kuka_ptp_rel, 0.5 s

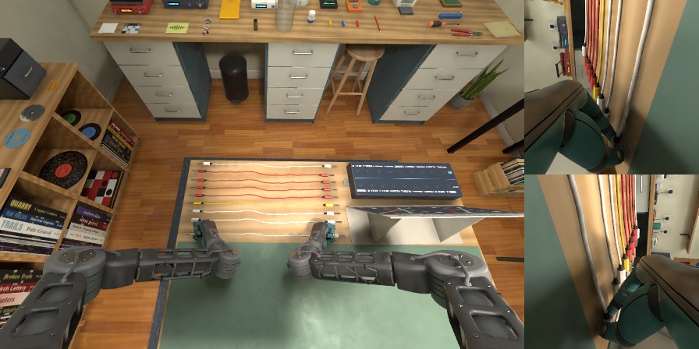R joints 37 35 -105 98 -9 -105 74, 349 -264 13, -1 -78 -62, 100 -1 1, 1, tips 15 35 124, 16 58 126, 6 44 73, -10 40 65. L joints 39 33 -106 96 -7 -105 73, 358 251 12, 0 79 -61, -100 1 0, 1, tips 15 -35 124, 16 -59 126, 7 -44 73, -10 -40 65. Torso joints 518. Base. Head 0 65. Camera 221 0 840, 42 0 -91, 0 -100 0

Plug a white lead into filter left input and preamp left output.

R: PTP_REL {A1 6.13, A2 6.76, A3 3.99, A4 15.08, A5 6.21, A6 3.15, A7 -2.09}
R: GRIP(0.0)
R: SET_thumb({thumb_x -0.4, thumb_y -5.9, thumb_z 1.4})
R: SET_index({index_x -0.7, index_y 5.6, index_z 2.1})
R: SET_middle({middle_x 0.1, middle_y 0.4, middle_z -4.2})
R: SET_ring({ring_x 0.0, ring_y 0.1, ring_z -4.5})
L: PTP_REL {A1 5.89, A2 8.90, A3 3.83, A4 16.65, A5 6.54, A6 5.66, A7 -6.27}
L: GRIP(0.0)
L: SET_thumb({thumb_x -0.3, thumb_y 3.1, thumb_z 1.7})
L: SET_index({index_x -0.7, index_y -3.8, index_z 2.0})
L: SET_middle({middle_x 0.1, middle_y -0.3, middle_z -4.1})
L: SET_ring({ring_x 0.0, ring_y 0.2, ring_z -4.0})
